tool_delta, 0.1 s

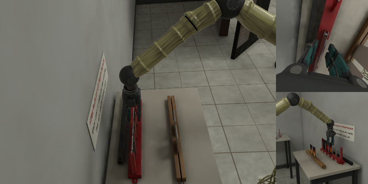R -81 863 892, 0 100 -1, 100 0 -2, 34. Base. Camera 1009, -4 63 78, 100 7 0

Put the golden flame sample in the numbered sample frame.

R499502483 B500500500
